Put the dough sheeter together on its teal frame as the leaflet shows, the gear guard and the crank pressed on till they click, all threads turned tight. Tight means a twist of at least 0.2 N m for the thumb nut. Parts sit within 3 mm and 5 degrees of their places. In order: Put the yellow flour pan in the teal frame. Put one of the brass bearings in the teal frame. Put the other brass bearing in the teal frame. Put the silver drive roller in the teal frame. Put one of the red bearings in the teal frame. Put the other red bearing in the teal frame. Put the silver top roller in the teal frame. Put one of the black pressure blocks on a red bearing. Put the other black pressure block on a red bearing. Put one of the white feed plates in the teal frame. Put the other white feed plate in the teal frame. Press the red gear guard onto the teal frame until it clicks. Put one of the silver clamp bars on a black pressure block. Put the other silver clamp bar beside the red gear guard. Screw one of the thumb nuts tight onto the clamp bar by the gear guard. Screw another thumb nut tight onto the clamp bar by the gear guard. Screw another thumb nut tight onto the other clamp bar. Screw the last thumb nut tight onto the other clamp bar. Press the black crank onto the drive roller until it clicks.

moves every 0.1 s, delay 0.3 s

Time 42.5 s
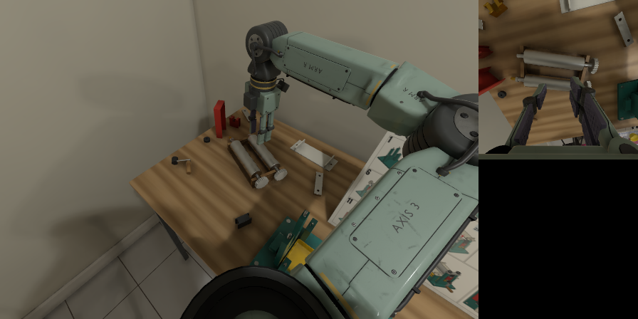C549 R501599367499600499562500422042e563545302 E506548

E401514
E433509
hold
hold
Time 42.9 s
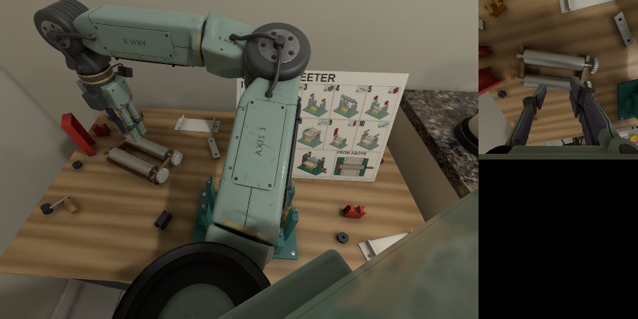C554 R417598343499600498597500475042e506543327 E469553

hold
hold
hold
hold
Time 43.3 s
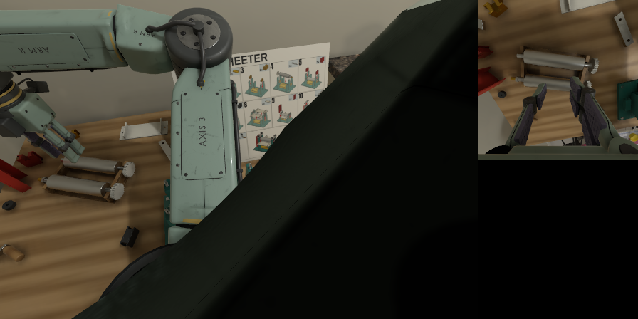C556 R393597322500600498600500497042e484542327 E456555

hold
R495501507500504500500
R489501515500508500500
R482502522500513500500
R477503525501517500500
R475503527501518500500
